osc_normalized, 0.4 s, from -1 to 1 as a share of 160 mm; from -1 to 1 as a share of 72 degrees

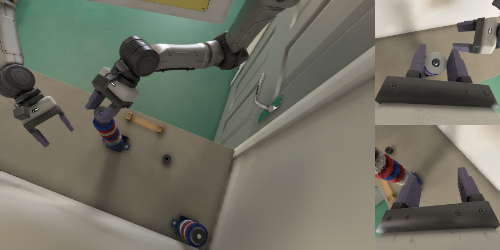R 286 -255 180, 60 59 -55, 70 -71 0, 67. L 243 -117 298, 67 -51 -54, -61 -80 0, 39. Base. Camera 459 55 841, -36 9 -93, -9 99 13

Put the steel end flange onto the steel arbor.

[0.000, 0.000, 0.000, 0.000, 0.000, 0.000, -0.42, 0.006, -0.023, 0.000, 0.001, 0.000, -0.009, 0.23, 0.000, 0.000, 0.000]
